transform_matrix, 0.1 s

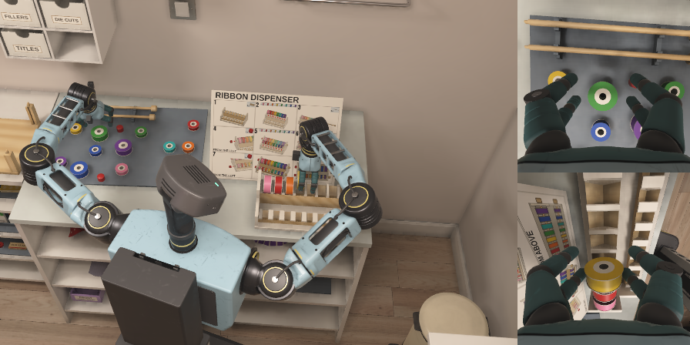R 527 -183 122, 0 0 -100, -96 -28 0, 66, tips 19 -41 131, 19 41 131, -19 34 132, -19 -34 132. L 552 583 77, 39 16 -91, 38 -93 0, 70, tips 19 43 131, 19 -43 131, -19 -43 131, -19 43 131. Base. Camera -611 -408 1544, 60 20 -77, 35 -94 2
right matrix: 0.277 -0.961 0.001 0.527 -0.961 -0.277 0.003 -0.183 -0.002 -0.002 -1.000 0.122; gripper: 0.066; thumb: 0.019 -0.041 0.131; index: 0.019 0.041 0.131; middle: -0.019 0.034 0.132; ring: -0.019 -0.034 0.132
left matrix: 0.840 0.376 0.392 0.552 0.340 -0.927 0.161 0.583 0.424 -0.002 -0.906 0.077; gripper: 0.070; thumb: 0.019 0.043 0.131; index: 0.019 -0.043 0.131; middle: -0.019 -0.043 0.131; ring: -0.019 0.043 0.131
base: 0.000 0.000 0.000

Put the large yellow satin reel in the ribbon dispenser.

right matrix: 0.277 -0.961 0.001 0.527 -0.961 -0.277 0.003 -0.184 -0.003 -0.001 -1.000 0.112; gripper: 0.067; thumb: 0.019 -0.042 0.131; middle: -0.019 0.019 0.129; ring: -0.019 -0.018 0.129
left matrix: 0.840 0.376 0.392 0.552 0.340 -0.927 0.161 0.584 0.424 -0.002 -0.906 0.062
